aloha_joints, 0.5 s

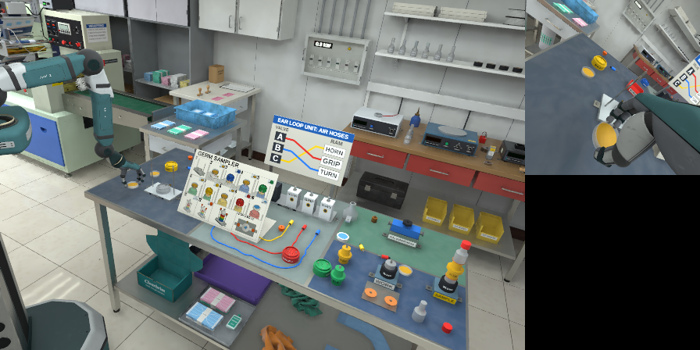R joints -13 71 113 -41 0, 501 121 928, -1 0 -100, 97 23 -1, 45, tips 15 15 124, 24 75 125, 6 76 125. Torso joints 935. Base. Camera 275 -1405 1786, 46 75 -47, 87 -48 9
[-0.234, 1.240, 1.973, -0.711, 0.004, 0.47, 0.015, 0.015, 0.124, 0.024, 0.075, 0.125, 0.006, 0.076, 0.125, 0.935, 0.000, 0.000, 0.000]

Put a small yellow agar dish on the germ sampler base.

[-0.169, 1.312, 1.572, -0.385, -0.009, 0.32, 0.016, 0.029, 0.122, 0.024, 0.068, 0.125, 0.006, 0.069, 0.123, 0.935, 0.000, 0.000, 0.000]
